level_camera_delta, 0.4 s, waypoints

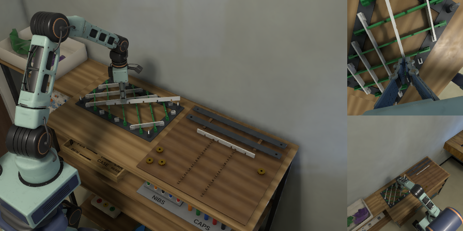R -226 1050 1266, -1 100 -1, 11 -1 -99, 4. Base. Camera 1147, 0 67 74, 100 0 0

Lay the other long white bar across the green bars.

R464521512500492501496 B499500500
